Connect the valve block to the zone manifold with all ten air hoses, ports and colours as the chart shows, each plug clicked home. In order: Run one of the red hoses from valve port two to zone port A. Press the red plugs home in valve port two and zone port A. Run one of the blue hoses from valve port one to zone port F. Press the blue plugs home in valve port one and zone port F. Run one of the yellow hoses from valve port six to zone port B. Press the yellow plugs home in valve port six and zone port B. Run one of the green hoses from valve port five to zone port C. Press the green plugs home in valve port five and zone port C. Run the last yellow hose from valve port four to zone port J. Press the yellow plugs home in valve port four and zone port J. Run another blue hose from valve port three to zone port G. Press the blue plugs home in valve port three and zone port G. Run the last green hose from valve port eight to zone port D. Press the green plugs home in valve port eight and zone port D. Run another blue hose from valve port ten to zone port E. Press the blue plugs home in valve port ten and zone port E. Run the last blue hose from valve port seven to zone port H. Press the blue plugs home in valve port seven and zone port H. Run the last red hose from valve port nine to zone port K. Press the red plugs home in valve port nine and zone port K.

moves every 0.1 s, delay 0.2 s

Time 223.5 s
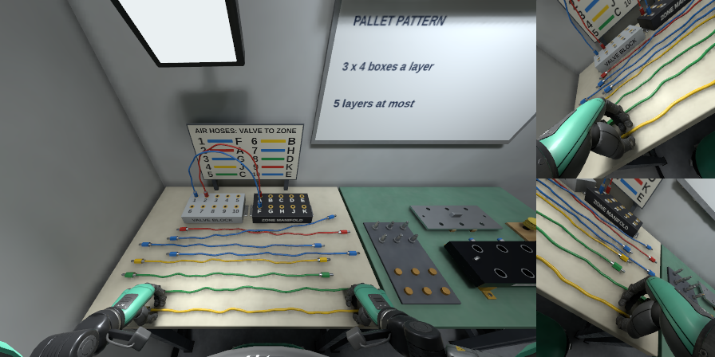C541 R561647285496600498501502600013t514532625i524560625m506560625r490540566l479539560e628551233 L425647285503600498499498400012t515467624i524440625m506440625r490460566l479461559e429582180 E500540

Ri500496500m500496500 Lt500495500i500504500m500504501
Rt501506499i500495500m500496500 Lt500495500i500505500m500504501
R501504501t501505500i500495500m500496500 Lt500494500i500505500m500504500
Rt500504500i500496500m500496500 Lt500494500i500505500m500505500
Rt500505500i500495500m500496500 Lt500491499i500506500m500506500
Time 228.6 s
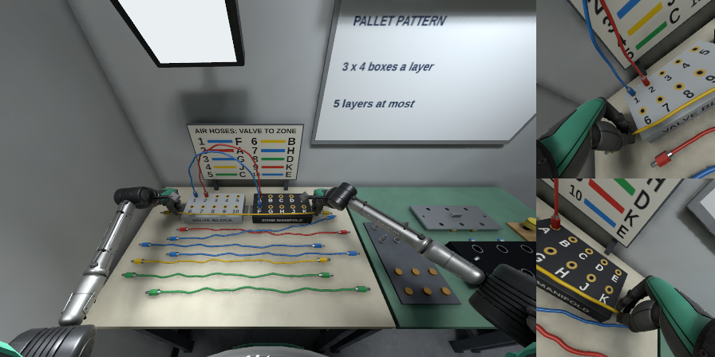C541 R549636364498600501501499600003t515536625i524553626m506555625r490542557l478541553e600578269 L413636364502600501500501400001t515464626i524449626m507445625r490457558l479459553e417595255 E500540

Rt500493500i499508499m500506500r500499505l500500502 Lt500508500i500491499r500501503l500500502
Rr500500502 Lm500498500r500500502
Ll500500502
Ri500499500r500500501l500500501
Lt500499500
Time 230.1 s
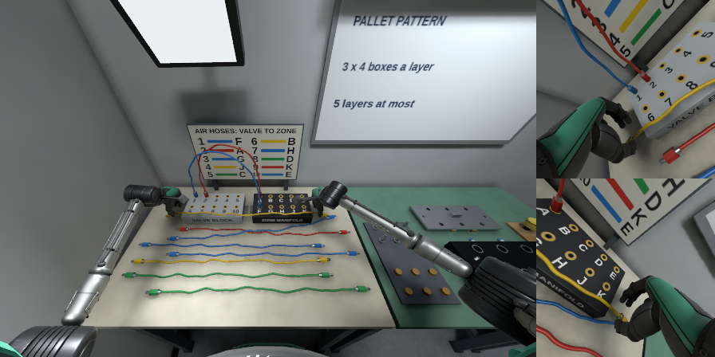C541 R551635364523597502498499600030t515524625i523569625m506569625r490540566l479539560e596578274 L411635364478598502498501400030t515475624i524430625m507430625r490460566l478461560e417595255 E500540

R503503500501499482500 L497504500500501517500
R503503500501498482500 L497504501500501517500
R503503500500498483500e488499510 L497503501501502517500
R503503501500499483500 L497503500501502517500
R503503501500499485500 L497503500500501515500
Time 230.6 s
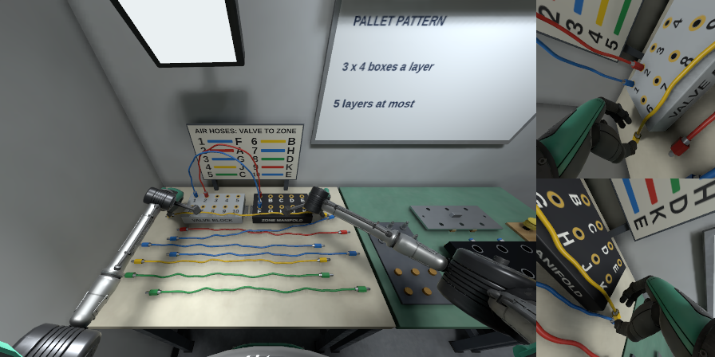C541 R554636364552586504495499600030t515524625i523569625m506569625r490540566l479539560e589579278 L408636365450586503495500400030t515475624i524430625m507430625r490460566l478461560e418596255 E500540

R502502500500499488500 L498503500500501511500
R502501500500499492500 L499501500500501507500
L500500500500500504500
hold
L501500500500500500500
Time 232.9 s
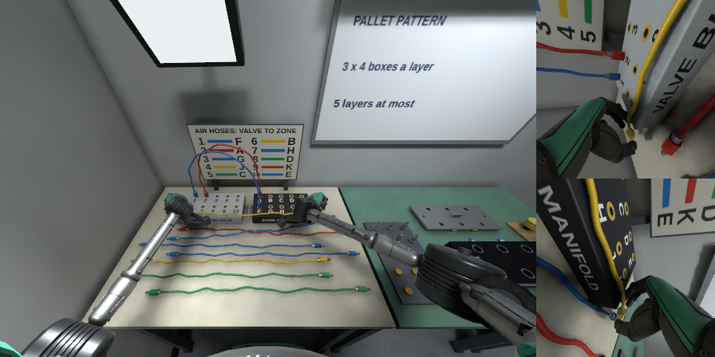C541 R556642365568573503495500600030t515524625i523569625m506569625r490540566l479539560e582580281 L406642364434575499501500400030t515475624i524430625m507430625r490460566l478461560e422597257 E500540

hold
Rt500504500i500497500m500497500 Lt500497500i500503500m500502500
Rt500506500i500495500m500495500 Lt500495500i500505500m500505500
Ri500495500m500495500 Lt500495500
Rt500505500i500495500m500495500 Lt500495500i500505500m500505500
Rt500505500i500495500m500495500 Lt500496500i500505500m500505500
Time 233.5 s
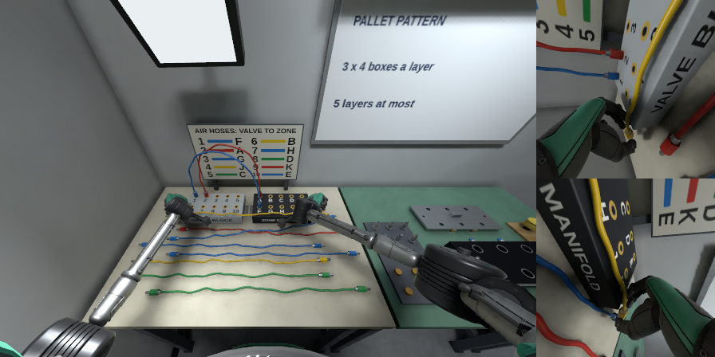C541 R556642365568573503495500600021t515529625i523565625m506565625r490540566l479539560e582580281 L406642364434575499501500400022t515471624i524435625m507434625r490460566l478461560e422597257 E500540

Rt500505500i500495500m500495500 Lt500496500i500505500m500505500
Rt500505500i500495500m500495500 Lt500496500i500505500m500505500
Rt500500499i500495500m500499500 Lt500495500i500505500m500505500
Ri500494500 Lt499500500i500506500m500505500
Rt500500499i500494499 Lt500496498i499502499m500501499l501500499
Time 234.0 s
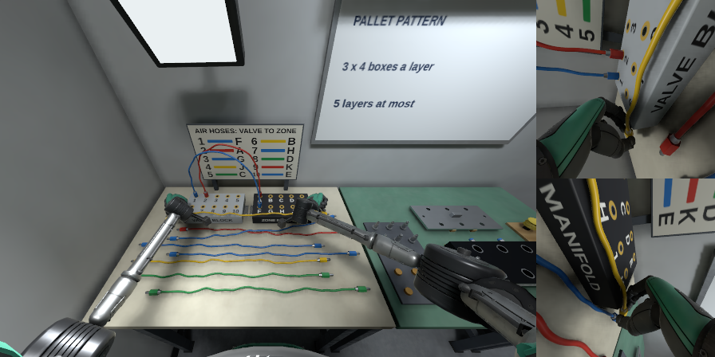C541 R556642365568573503495500600011t515533625i524558626m506560626r490540566l479539560e582580281 L406642364434575499501500400011t515467625i524441626m507441626r490460566l478461560e422597257 E500540

Rt500505499i500499499m500497499 Lt501491497i499503498m499502498r500500498l501499498
Rt501510498i499499499m500495498r500500498l500500498 Lt501486496i498503498m499502498r500500497l501500497
Rt500507499i500501500m500497499r500500497 Lt501488496m500504498l501500497
Rt500506499i499499500m500497499l500500497 Lt501490497i499506498r500500497l501500497
Rt500506498i499497499m499496498r500500497 Lr500500497
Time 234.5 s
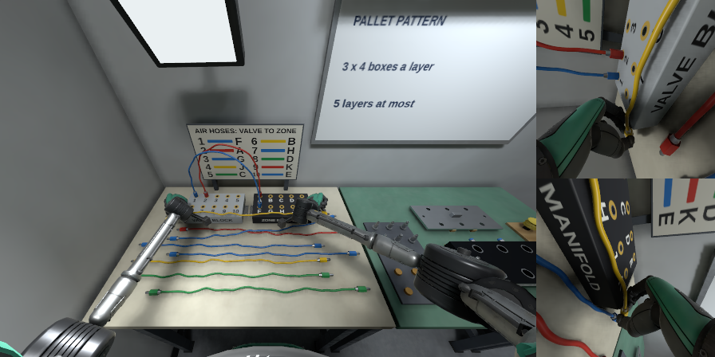C541 R556642365568573503495500600008t516535624i524556625m507560625r490540565l479540558e582580281 L406642364434575499501500400008t515465624i524441626m506441625r490460563l479461557e422597257 E500540

Rt500507498m499495498r500500497l501500498 Lr500500497l500500498
Ri500496499r500500497l501501498 Lr500500497l500500498
R500499500500500501500t500508498m500495498r500500497l500501498 L501499500
R499494500500500503500r500500497l500500498 L501494500500500498500r500499497l500499498
R498488500500499506500l500500498 L502488500500500494500
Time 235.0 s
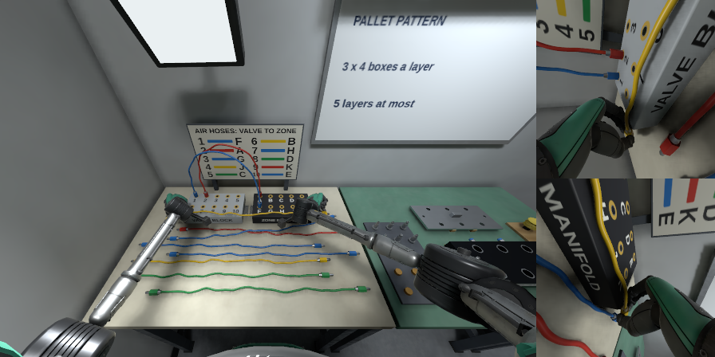C541 R556642365568573503495500600007t516535624i524555625m506560625r490540561l479540555e583580281 L406642364434575499501500400008t515465624i524441625m507441625r491460559l479461554e422597257 E500540

R496479500499498511500m500494498r500501498l500501498 L503479499500501489500
R493472500498498515500t500509498r500501498l500501498 L505472499500501485500i498507498r499499499l500499499
R487470500497498517500t500509497i499496498e517489499 L505470500499501483500
R480473500497498519500t500510497r499501498l500501499 L505473501499501482500
R474478500497497519500m500493497 L505477501499501481500t502491497r500499499l500499499
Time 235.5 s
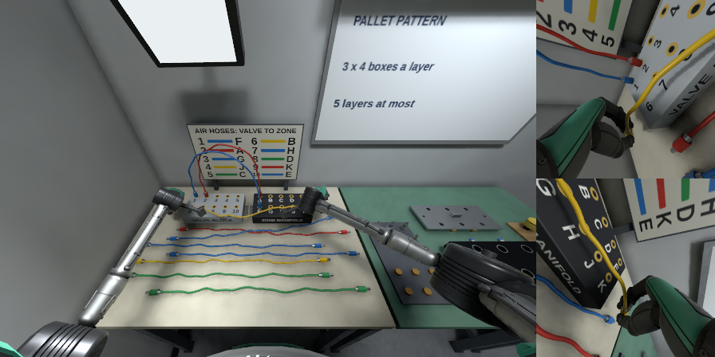C541 R552632365552586503492501600007t516535624i524555625m506559626r490541557l478541552e590577279 L409632364450587500499499400008t515465624i524441626m507441625r490459557l478459552e419596256 E500540

R470481500497497519500t500510497r499501499 L506481501499501481500
R469483500497498520500r500502499 L506482500499501481500
R469483500497498520500m499493497 L506482501500502481500
R468486500498497520500 L506485501500502481500
R467489502498497519500 L507489502499501481500
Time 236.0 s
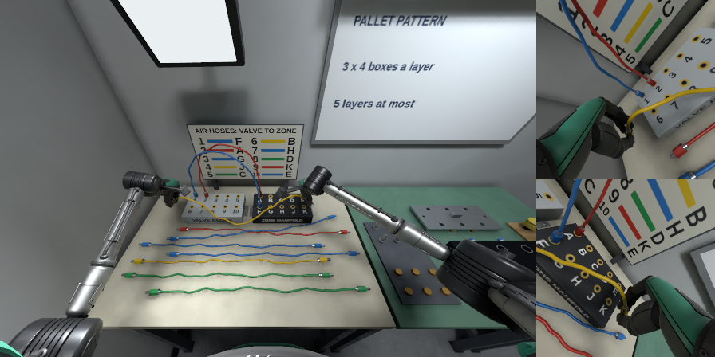C541 R536622365519598500487503599007t516535624i524554625m507559626r490543556l478542551e591576279 L413622364482598500496499400009t515465624i524441626m507442625r490458556l478458551e417594259 E500540

R466496504497498519500 L508495504499501481500
R465501506497498519500 L508501506499501481500
R464506507498497519500e486506502 L509506506499501481500
R464507508498497519500e485506503 L509507506500501481500
R469507514498498517500 L508507507500501484500
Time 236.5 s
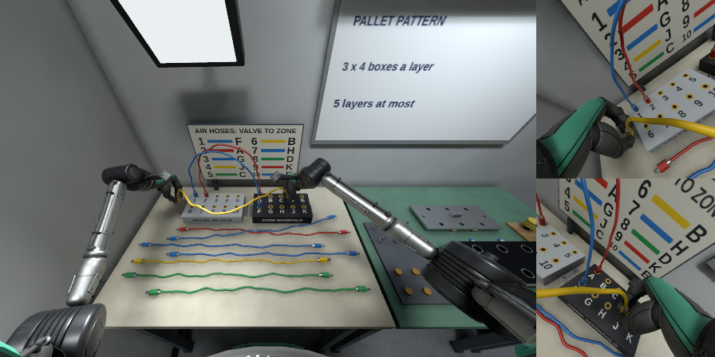C541 R515621367482598495480501598007t516535624i524554625m506559626r490543556l478542551e585579281 L419621367520598498493499400008t515465624i524441626m507442625r490458556l478458551e419593263 E500540

R477507522498499514500 L506507507500501487500
R487506531499499510500 L504505508500501491500
R494506536500499507500 L502507508500500493500
R498509532500500504500 L501509508500500496500
R499513524500500502500 L501512506500500498500
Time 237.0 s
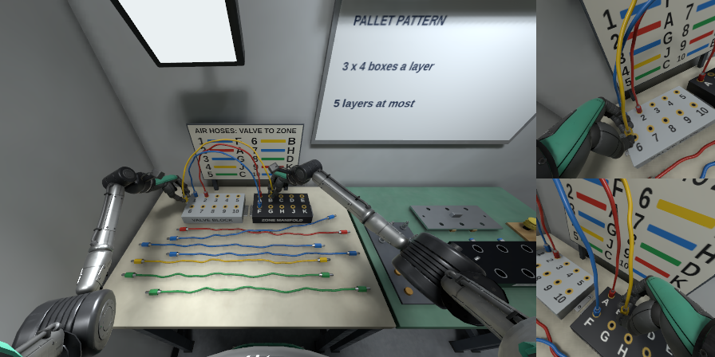C541 R505624381463592491478500597007t516535624i524554625m506559626r490543556l478542551e572578287 L423624370538592497492500400008t515465624i524441626m507442625r490458556l478458551e421591267 E500540

R500513514501500501500 L501511504
R501510506 L501509502
R501506501 L500505501
L500501500
hold
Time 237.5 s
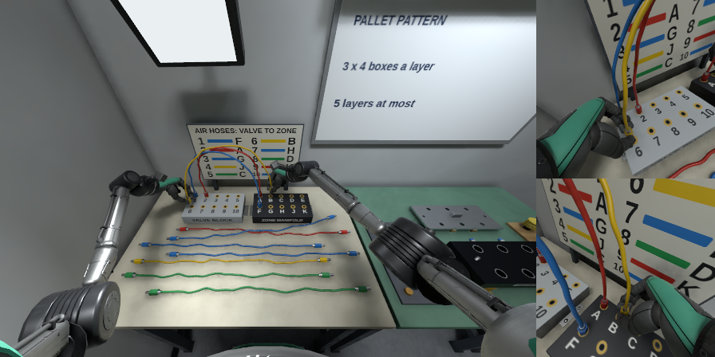C541 R505629386461592491477500597007t516535624i524554625m506559626r490543556l478542551e565575290 L423629372539592497491500400008t515465624i524441626m507442625r490458556l478458551e422590269 E500540

hold
hold
R499501500499500503500 L501501498500500499500
R499503500499500506500 L502503497
R499505500499500505500 L502505497500500499500
R500505500 L501505499
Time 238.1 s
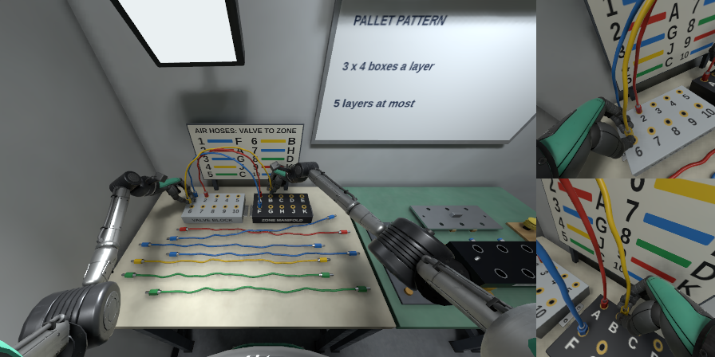C541 R504629386459591491478500597007t516535624i524554625m506559626r490543556l478542551e564576290 L423629372539592497491501400008t515465624i524441626m507442625r490458556l478458551e422591269 E500540

R499505500 L501505499
R499505500t499510497i499497499 L500504500
R500504499 L500504500
R501503500 L500503500
R501503500
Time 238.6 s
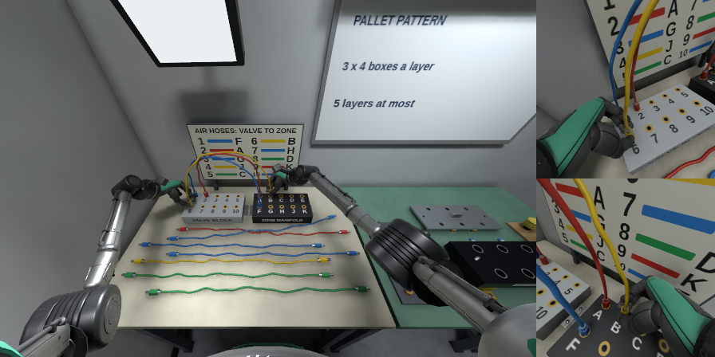C541 R504632386456589490478499597007t515535624i524554625m506559626r490543556l478542551e563576290 L424632371540592497491501400008t515465624i524441626m507442625r490458556l478458551e422591268 E500540

hold
hold
R500504500499500500500t499514495i499495498m500490495 L500504500t502487496i498509496m499505498r500499500
R500506500498500500500 L500506499500500499500m499506498
R501507500t499515495 L500508499t502486496
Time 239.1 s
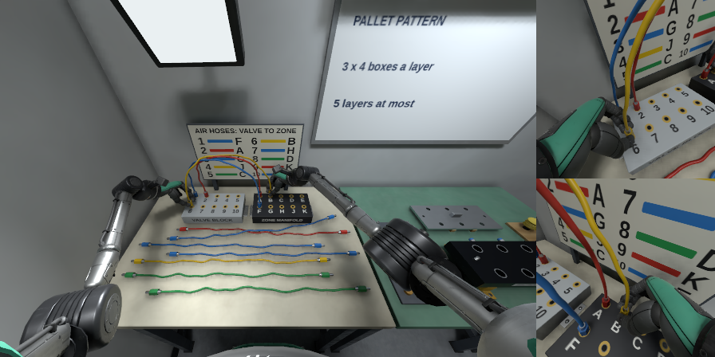C541 R504633386456589491478499597007t515535624i524555625m506559626r490543556l478542551e562576291 L423632372540592497491501400008t516465624i524441626m507442625r490458556l478458551e422591269 E500540

R501509500 L500509499
hold
L501506500
hold
hold
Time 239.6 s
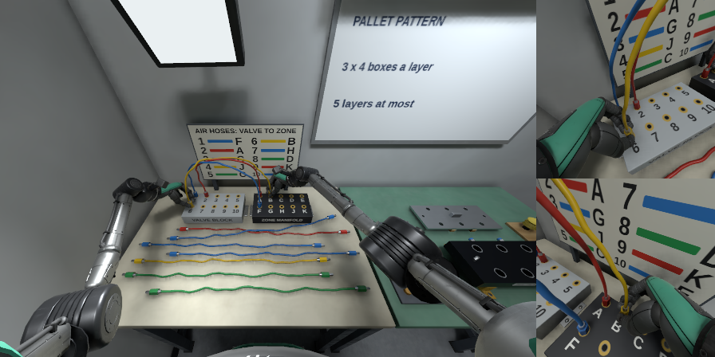C540 R504634387456589490478500597006t516536624i524554625m507559625r490543556l478542551e560575292 L423633372541591498492502400008t516465624i524441625m506442625r490457556l478458551e423591269 E500540

hold
R500501501500500500500 L500501501500500500500t500487496i498510497
hold
hold
hold
hold
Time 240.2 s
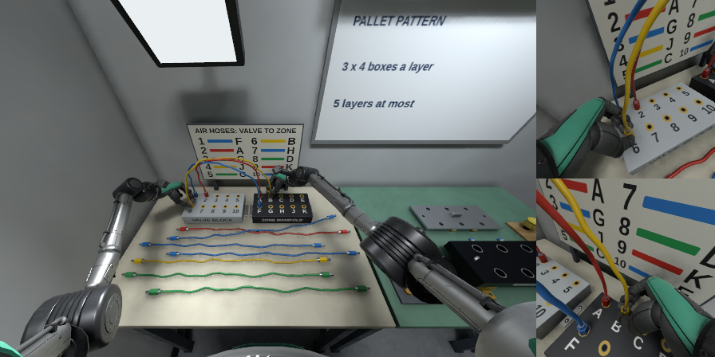C541 R504634387456589490478500597006t516536624i524554625m507559625r490543556l478542551e561575291 L423633372541591498492502400008t516465624i524442625m506443625r490457556l478458551e423591269 E500540

R500500501 L500500501
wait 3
Rt499511496i499497499m499493497 Lt500489497i499507498m500503499
Rt500504499i500499500m500497499 Lt500496499i500502499m500501499
Rt500499500i500501500m500501500 Lt500501500i500499500m500499500
Rt500499500i500501500m500501500 Lt500501500
Rt500498500i500502500m500502500 Lt500502500i499498500m500498500
Rt500498500i500503500m500503500 Lt500502500i500498500m500497500
Rt500496500i500504500m500504500 Lt500503500i500496500m500496500
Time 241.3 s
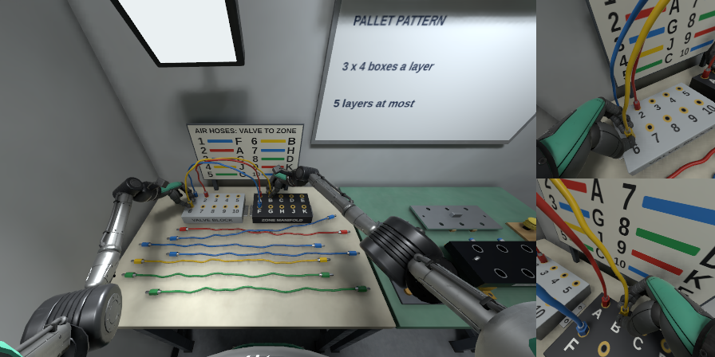C541 R504634387456589490478500597010t516533624i524556625m507561625r490543556l478542551e561575291 L423633372541591498492502400011t516468625i524440626m506442625r490457556l478458551e423591269 E500540

Rm500502500 Li500497500
Rt500498500i500505500r500499502l500499501 Lm500498500r500501502l500501501
Rt499500500r500496503l501498505 Lm500498501r500502504l500500503
R500499499500500499500i500503500r500499505l500499503 L500500499500500501500t499500500r500501503l500501504
R500498499501500495500i500502500r500499503l501498505 L501499499500500504500r500501506l501503504
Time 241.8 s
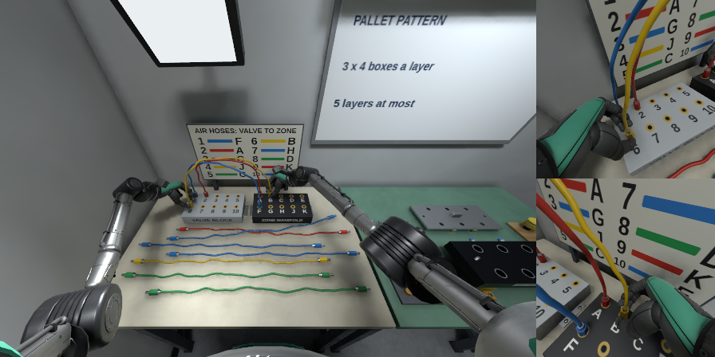C541 R504634387456589490478500597018t516529624i524562625m507564625r490542557l478541553e561575291 L423633372541591498492502400018t516470625i524436625m506437625r490458558l478459552e423591269 E500540

R500497499502500491500m499500500r500501505l500499504 L502498499500501508500l501502505
R500493500503500487500 L502494500500501511500r500501505
R501490501503500486500r500501503 L502491500500500512500r500500502
R500489502503500486500r500500502l501500501 L502490500500500511500r500500502l500500502
R500491501503500488500 L501492500500500509500
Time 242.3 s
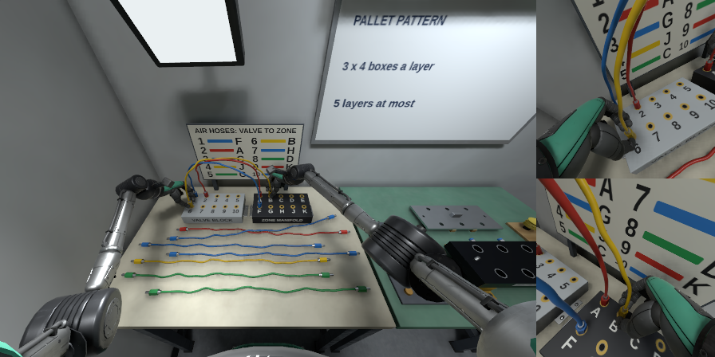C541 R504632387471595493478500597019t515530624i524564625m506564625r490541564l478539558e562574292 L424631372527596498491501400019t515470625i524436625m506436626r490460565l479461558e423592267 E500540

R499494500502500493500 L501495501500500506500
Rr500499501
L500499500
hold
R500499500t500503500i500499500m500498500 Lt500496500i500503500m501503500
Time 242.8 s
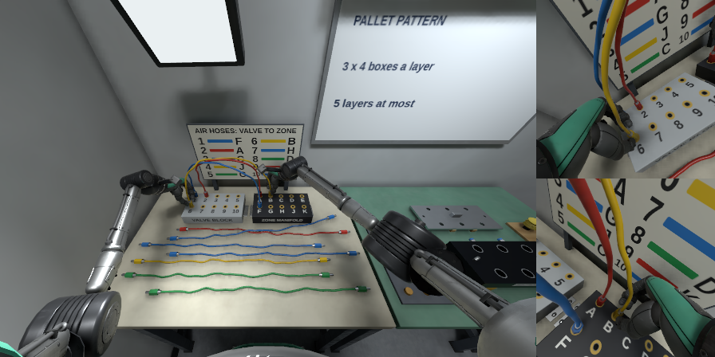C541 R505630387482598496478500598019t515530624i524564625m506564625r490540566l479539559e562573292 L424629372518598498491500400019t515470625i524436625m506436626r490459566l479461560e423592267 E500540

Rt500505500i500496500m500495500 Lt500494500i500505500m501506500
Rt500505500 Li500505500
Rt500505500i500496500m500495500 Lt500495500i500506500m500506500
Rt500500499i500496500m500495500 Lt500495500i500506500m500506500
Ri500496500m500495500 Lt500495500i500506500m500506500
Rt500499500i500496501m500495500 Lt500500499i500506500m500501499
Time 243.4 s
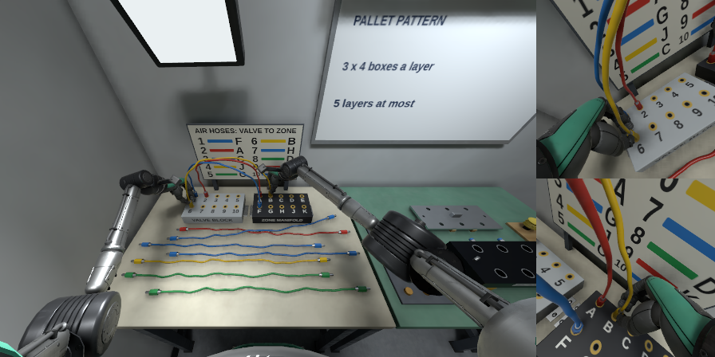C541 R505629387482598496478500598009t515534625i524559625m506557625r490540566l479539559e562573293 L423629372519598498491500400006t515464625i524444626m507443626r490459566l479461560e422592267 E500540

Ri500496500m500495500 Lt501492497i499503498m499505497r500500499l500500499
Rt500499500i500495500 Lt501485494i498505497m499508495r500500497l501500497
Rt500504499i499497499m500499499 Lt502482494i498505497
Rt501509497i499497498m500499498r500500499l500500499 Lt501485496r500500497
Ri499498499r500500497l500500498 Lr500500497l501500497
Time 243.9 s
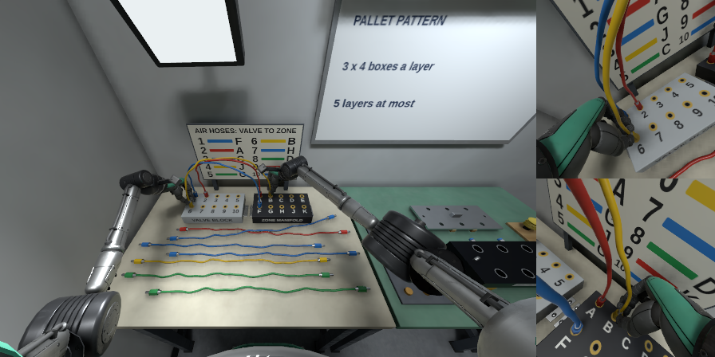C541 R505629387482598496478500598005t515532624i524554626m506551625r490540566l479539559e562573293 L423629372519598498491500400003t515463624i523446625m507444626r490460563l479461557e423592267 E500540

Rt501509498i499497499m500497499l500500497
Ri499495499r500500497 Lm499509496r500500497
Rt500507498i498494498r500501498l500501498 Lr500500497l500500498
R500501500t501509498m500497499r500500497l500501498 L500501500
R500506500t501510497i498493497m500496498l501501498 L500506500r500499497l500499498
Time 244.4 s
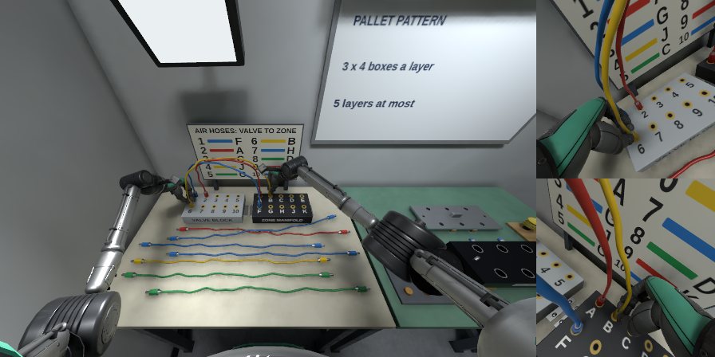C541 R505629387482598496478500598002t515536624i524555626m506550625r490541562l479540556e562573293 L423629372518598498491500400003t515462625i524446626m506443626r491460559l479461554e422592267 E500540

R501511500t501512497r500500497l500501498 L500511499t502486495i499507497m499510496
R501513499t501513496i499492497m499495498l500501498 L501514498t502484494i498508497m499511495l500499499
R501515498t501514496i498491497m499495498r500501498l500500498 L501516498t502483494i498509497r499499499l500499499
R500515499t501514495l500501498 L500515499t502483493m500512494
R501515499t501515495i497489496m500496498r499501498 L500515498r499499499l500499499
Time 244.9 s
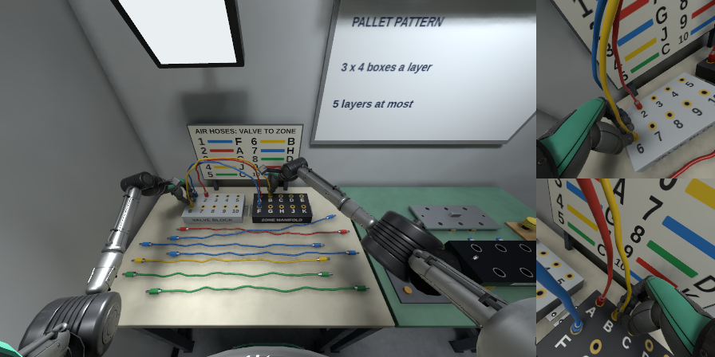C540 R504630388481598497478499597000t516537624i525555626m505547623r490541558l478541553e561573294 L423630373519598500491502400002t515461624i524445626m506443627r490459557l479460552e422593268 E500540

R501516499 L500516497r500499499
R501516498
Rr500501499
R500513499 L500513499
R500513500
